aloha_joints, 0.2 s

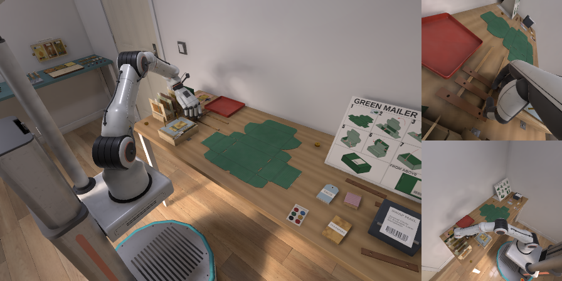R joints -32 49 72 -53 93 106, 643 254 11, 1 12 -99, -2 -99 -12, 15, tips 24 41 155, 25 91 156, 9 62 105, -14 57 94, -30 56 84. Torso joints 477. Base. Camera -144 -701 749, 55 58 -60, 66 -74 -10
[-0.564, 0.862, 1.255, -0.928, 1.619, 1.846, 0.11, 0.024, 0.041, 0.155, 0.025, 0.091, 0.156, 0.009, 0.062, 0.105, -0.014, 0.057, 0.094, -0.030, 0.056, 0.084, 0.477, 0.000, 0.000, 0.000]

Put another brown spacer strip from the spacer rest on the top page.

[-0.552, 0.845, 1.289, -0.921, 1.593, 1.855, 0.11, 0.024, 0.041, 0.154, 0.024, 0.093, 0.157, 0.009, 0.061, 0.106, -0.014, 0.057, 0.093, -0.030, 0.056, 0.084, 0.477, 0.000, 0.000, 0.000]
